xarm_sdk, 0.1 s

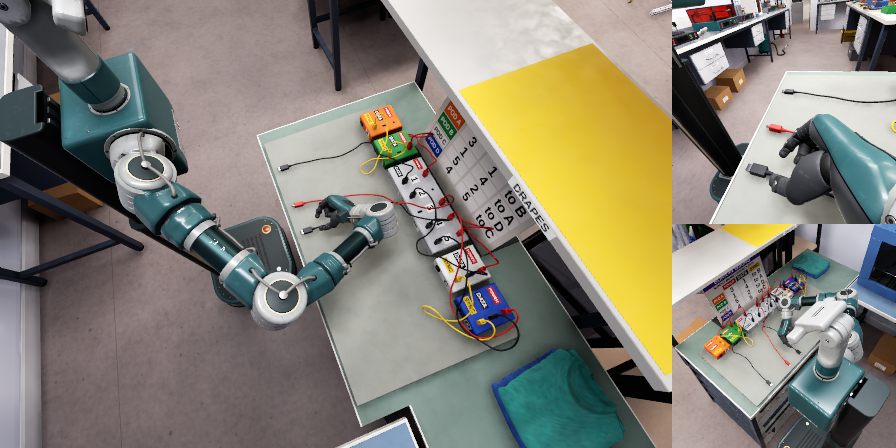R 367 -224 877, -66 4 -75, 6 100 0, 13, tips 15 27 124, 15 67 126, 6 44 74, -10 40 66, -22 39 59. Base. Camera 324 -592 1723, 9 37 -92, 93 -35 -5
arm.set_servo_cartesian([366.7, -224.2, 876.5, 179.7, -41.7, 177.0])
arm.set_gripper_position(118)
arm.move_thumb(14.6, 27.0, 124.3)
arm.move_index(15.3, 66.8, 125.5)
arm.move_middle(6.1, 43.8, 73.9)
arm.move_ring(-10.0, 40.0, 65.7)
arm.move_little(-21.6, 38.6, 59.1)
base.move(0.0, 0.0, 0.0)

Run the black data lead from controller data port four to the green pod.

arm.set_servo_cartesian([346.8, -223.3, 862.7, 179.7, -41.7, 177.0])
arm.set_gripper_position(115)
arm.move_thumb(14.7, 26.8, 124.3)
arm.move_index(15.0, 66.1, 124.8)
arm.move_middle(5.7, 43.5, 73.8)
arm.move_ring(-10.1, 39.8, 65.9)
arm.move_little(-21.3, 39.2, 59.7)
base.move(-0.1, -0.1, 0.0)
